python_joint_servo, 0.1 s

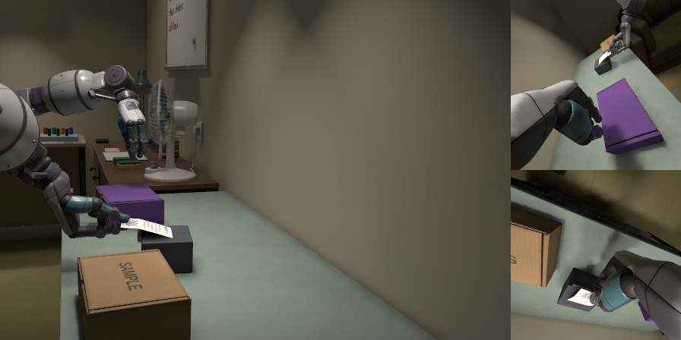R joints 116 63 -121 131 19 -64 -64, 662 -297 106, 95 -25 -17, -10 26 -96, 0, tips 22 51 153, 25 67 155, 8 54 83. L joints 88 40 -52 83 93 -77 -51, 810 176 187, 8 -2 -100, -14 99 -3, 7, tips 21 -45 153, 30 -72 155, 6 -72 155. Torso joints 446. Base. Camera 434 -1321 416, 47 86 -18, 88 -47 4
right.servo_j([2.021, 1.095, -2.111, 2.280, 0.326, -1.122, -1.114])
right.gripper.move(0.000)
right.move_thumb(0.022, 0.051, 0.153)
right.move_index(0.025, 0.067, 0.155)
right.move_middle(0.008, 0.054, 0.083)
left.servo_j([1.540, 0.705, -0.901, 1.455, 1.614, -1.341, -0.884])
left.gripper.move(0.007)
left.move_thumb(0.021, -0.045, 0.153)
left.move_index(0.030, -0.072, 0.155)
left.move_middle(0.006, -0.072, 0.155)
torso.move(0.446)
base.move(0.000, 0.000, 0.000)

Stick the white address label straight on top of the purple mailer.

right.servo_j([2.064, 1.114, -2.087, 2.359, 0.392, -1.179, -1.146])
right.move_thumb(0.022, 0.056, 0.152)
right.move_index(0.026, 0.061, 0.153)
right.move_middle(0.009, 0.054, 0.081)
left.servo_j([1.540, 0.705, -0.901, 1.453, 1.614, -1.341, -0.886])
left.move_thumb(0.021, -0.044, 0.154)
left.move_index(0.030, -0.071, 0.155)
